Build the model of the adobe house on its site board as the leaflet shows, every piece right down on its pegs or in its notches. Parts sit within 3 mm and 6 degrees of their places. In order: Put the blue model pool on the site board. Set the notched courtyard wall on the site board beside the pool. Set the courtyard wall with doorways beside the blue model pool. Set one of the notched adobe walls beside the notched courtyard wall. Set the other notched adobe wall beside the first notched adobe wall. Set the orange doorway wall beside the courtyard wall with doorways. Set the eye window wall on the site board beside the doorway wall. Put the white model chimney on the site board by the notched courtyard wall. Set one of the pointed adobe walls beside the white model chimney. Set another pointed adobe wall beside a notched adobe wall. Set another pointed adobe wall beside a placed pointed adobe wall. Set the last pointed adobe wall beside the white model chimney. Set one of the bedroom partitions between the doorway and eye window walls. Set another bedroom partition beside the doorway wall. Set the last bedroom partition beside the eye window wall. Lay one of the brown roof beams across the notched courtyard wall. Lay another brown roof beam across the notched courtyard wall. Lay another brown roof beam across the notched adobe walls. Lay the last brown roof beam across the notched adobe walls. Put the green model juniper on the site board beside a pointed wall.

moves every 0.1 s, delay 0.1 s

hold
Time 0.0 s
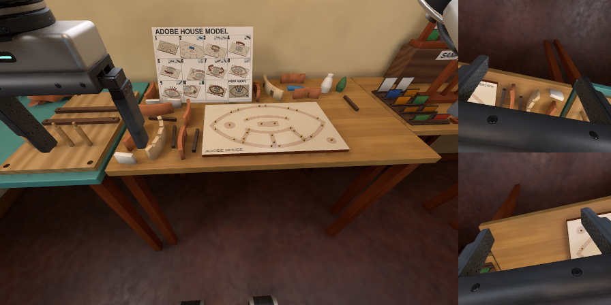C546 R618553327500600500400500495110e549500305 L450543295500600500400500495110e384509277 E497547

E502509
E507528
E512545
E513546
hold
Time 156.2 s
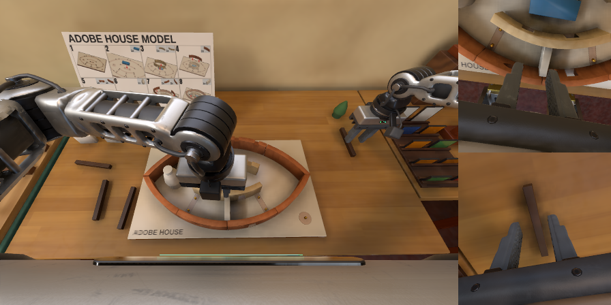C558 R595622338500600500400500499034e612534276 L485597288500600500600500490030e418554304 E500558

L452499530500522500500
L452503530500523500500
L453504530500524500500
L454504530500525501500
L454504530500526501500
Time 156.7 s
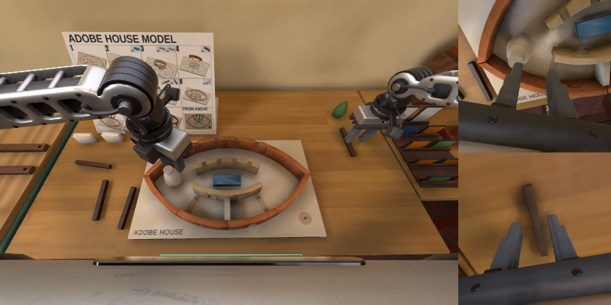C558 R595622338500600500400500499034e613534276 L459597304500600500586500449030e390545292 E500558

L454505529500527500500
L454505529501527500500
L455504529501527500500
L455504529500526500500
L454504529500525500500
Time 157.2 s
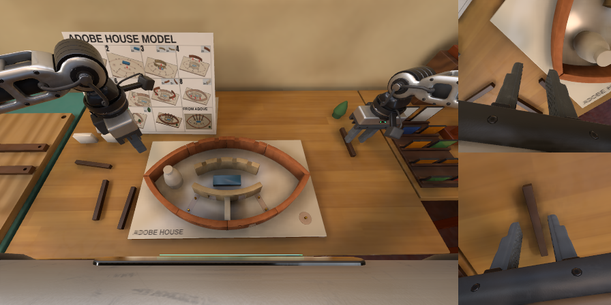C558 R595622338500600500400500499034e613534276 L434600321500600500551500414030e377540278 E500558

L453504529500525501500e494493492
L453505530501524501500e496493495
L453507530501522500500
L453510530500520500500
L460517525500517500500
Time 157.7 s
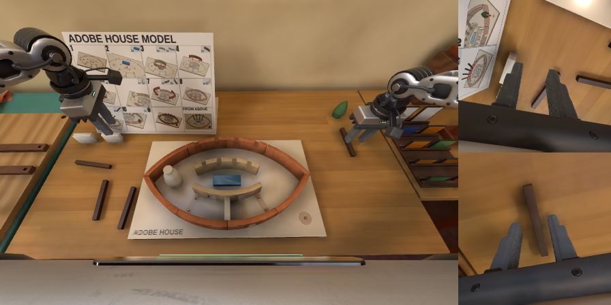C558 R595622338500600500400500499034e613534276 L407603337500600500510500400030e374537274 E500558

L471526519501513500500
L483528511501508501500
L494523504
L500514500
hold
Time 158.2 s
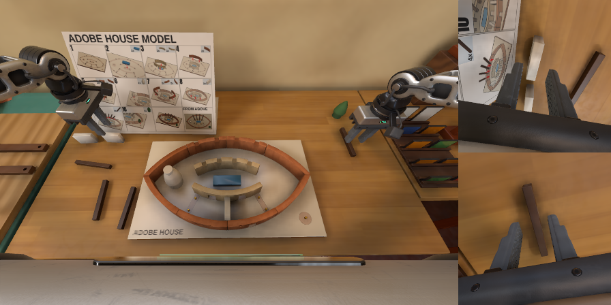C558 R595622338500600500400500499034e613534276 L396615344500600500493500400030e377541277 E500558

L501502500
L501501500
hold
hold
L500512500500499500500
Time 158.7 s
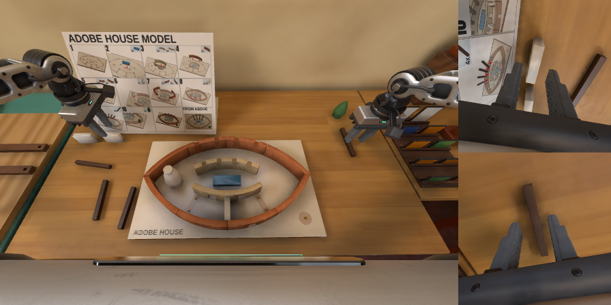C558 R595622338500600500400500499034e613534276 L396616344500600500493500400030e377542277 E500558

L500523500
L500526500500499500500
L500522500
L501513500
L500504500500500500470
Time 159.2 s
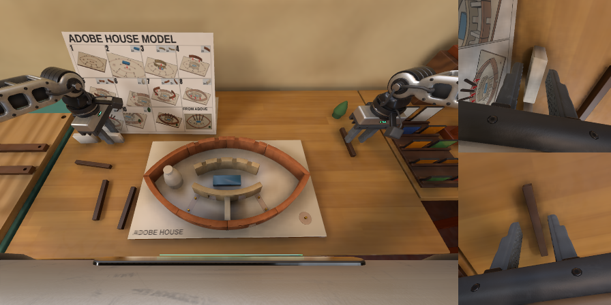C558 R595622338500600500400500499034e613534276 L396627344500600500495500400030e379546279 E500558

hold
hold
hold
L500498500
L500489500
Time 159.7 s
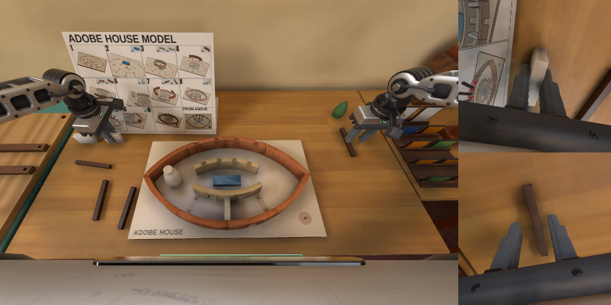C558 R595622338500600500400500499034e613534276 L396627344500600500495500400013e379546279 E500558

L502477500
L511465498500502500500
L523459496499504500500
L538467494499506500500
L551480491500509500500
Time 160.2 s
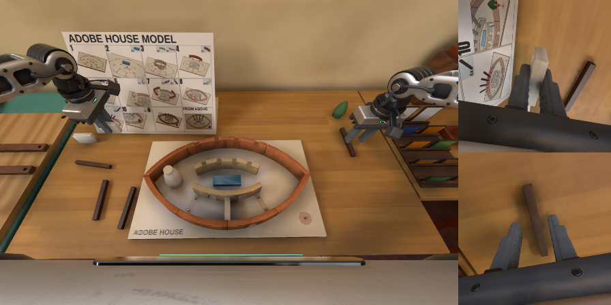C558 R595622338500600500400500499034e613534277 L404611343500600500491500400013e377541278 E500558

L557491490500511500500
L559496490499512500500e515500520
L559498490499513500500
L559498489500514499500
L558498487500515499500
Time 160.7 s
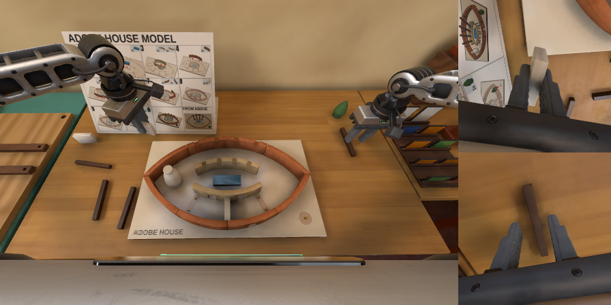C558 R595622338500600500400500499034e613534276 L436606337499600500468500405013e384541286 E500558

L556498484500516500500
L555497480500516500500
L553497475500516500500
L550498470500516499500
L548498466500516499500
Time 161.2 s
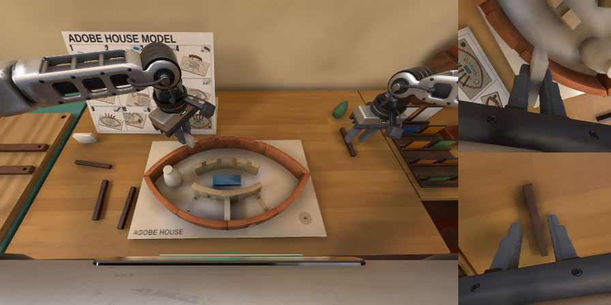C558 R595622338500600500400500499034e613534276 L466605326499600500441500419013e398544298 E500558

L548498465499515500500
L548498465499515500500
L547498464500515500500
L547498464500513499500
L548498464500512499500
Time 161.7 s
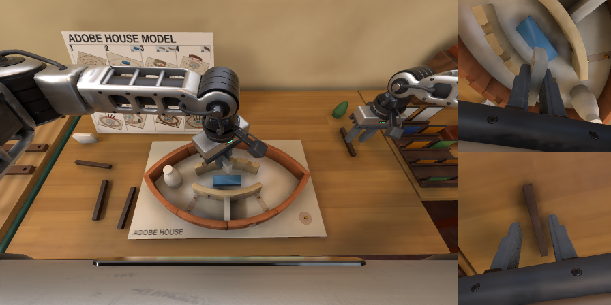C558 R595622338500600500400500499034e613534276 L490604308499600500422500438013e418547307 E500558

L547499465500511500500
L542502469500509500500
L535507474500507500500
L522512483500504499500
L510514492500502499500
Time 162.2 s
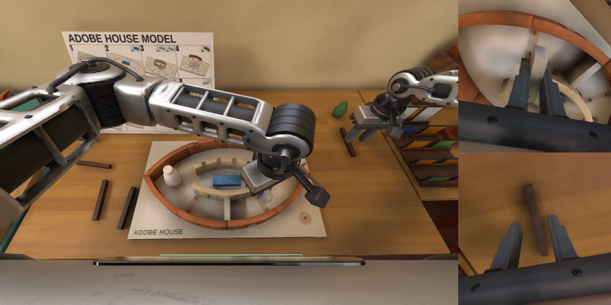C558 R595622338500600500400500499034e612534276 L515606289499600500411499455013e445550308 E500558

L503509498
L501503500
hold
hold
L500492500
L500487500499500500500
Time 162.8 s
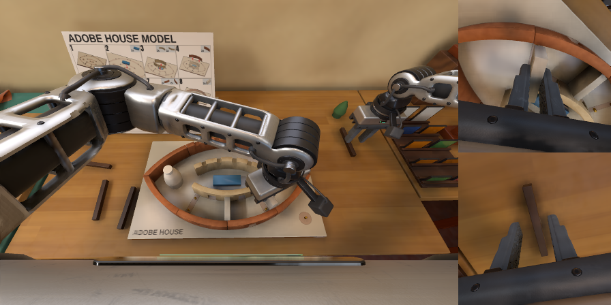C558 R595622338500600500400500499034e613534276 L517609288500600500410500455013e447552307 E500558

L500493501499500501500
L500501501
hold
hold
hold
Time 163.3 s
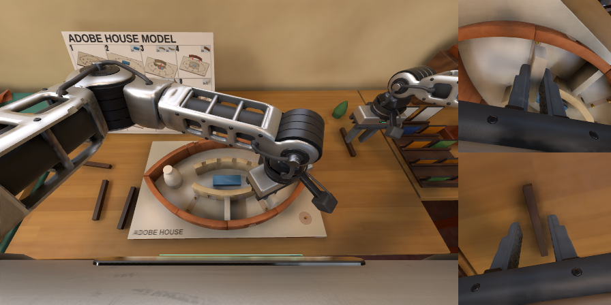C558 R595622338500600500400500499034e613534276 L517606288499600499410499455013e448551308 E500558

hold
L499501500
L499503500
L499504500
L500505500
L500505500
L500504500
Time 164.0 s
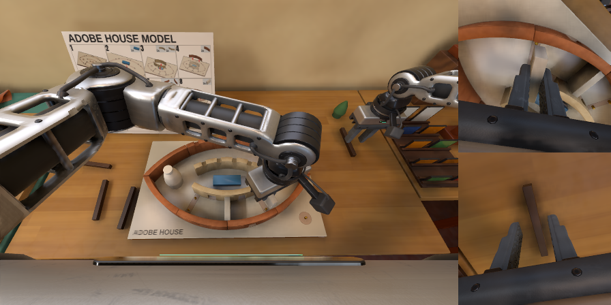C558 R595622338500600500400500499034e613534276 L517608288499600499410499455013e447551308 E500558

L500504500
L500504500
L500503500
L500504500
L500505500
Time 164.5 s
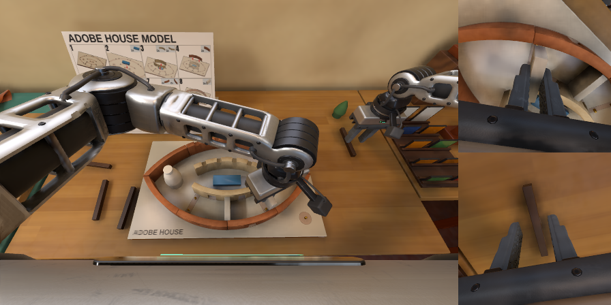C558 R595622338500600500400500499034e613534276 L517610288499600499410499455013e447552307 E500558

L500505500
L500505500
L500506500
L500506500
L500505500
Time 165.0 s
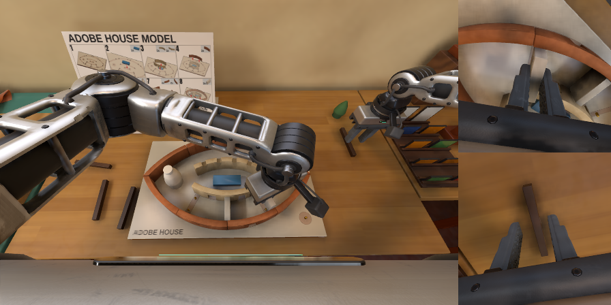C558 R595622338500600500400500499034e613534276 L517613288499600499410499455013e447554307 E500558

L500505500
L500506500
L500506500
L500505500
L500505500
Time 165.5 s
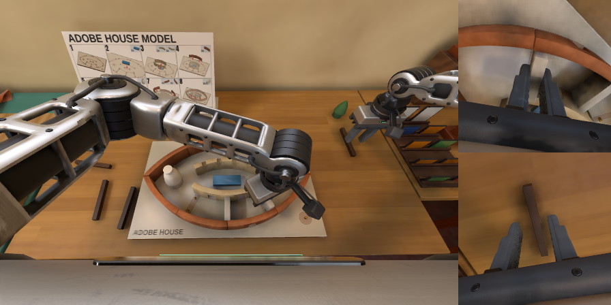C558 R595622338500600500400500499034e613534276 L517616288499600499410499455013e447555306 E500558

L500505500
L500505500
L500505500
L500505500
L500505500
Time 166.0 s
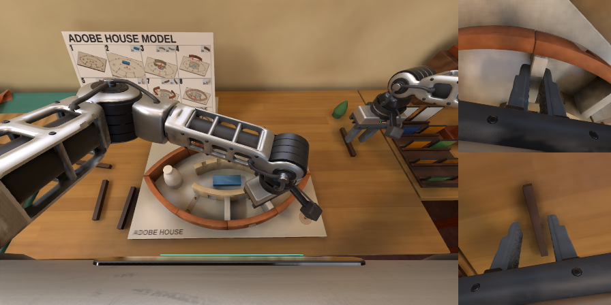C558 R595622338500600500400500499034e613534276 L517619288499600499411499455013e447556306 E500558

L500505500
L500504500
L500503500
hold
hold
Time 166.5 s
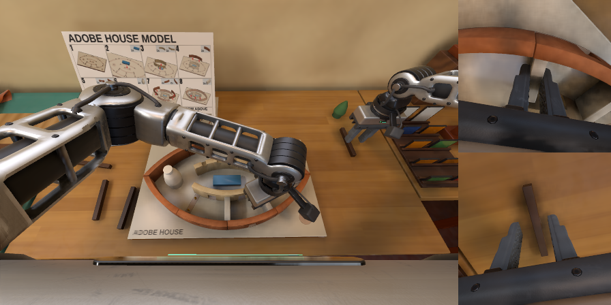C558 R595622338500600500400500499034e613534276 L517622288499600499410499455013e447557305 E500558

L500501500499500500514
L500501500499500500511
hold
hold
L500495500
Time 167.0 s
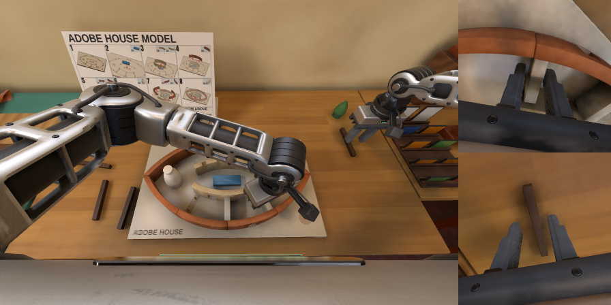C558 R595622338500600500400500499034e613534276 L517622288499600499410499456024e447557305 E500558

L500485500
L499471501
L497457502
L489452507500498500512
L474459516500494501500
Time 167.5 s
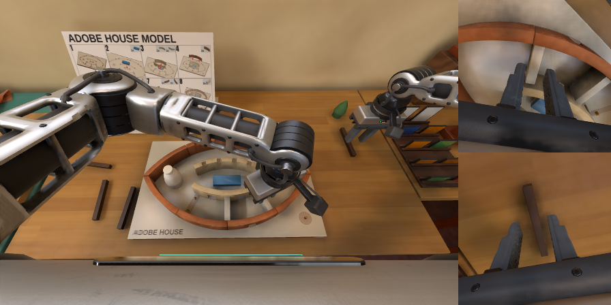C558 R595622338500600500400500499034e613534276 L516609289499600499410499456024e447551308 E500558

L461473524500492501500
L454491529500491500500
L451503531500490500500
L450507531500489500500
L450508531500488500500
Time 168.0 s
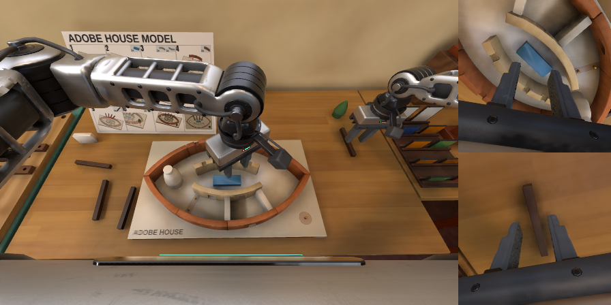C558 R595622338500600500400500499034e613534276 L495598302500600499418499443036e424544309 E500558

L450509531500487501500
L451508531500486501500
L451508531500486500500
L450508530501486500500
L450508529501485500500
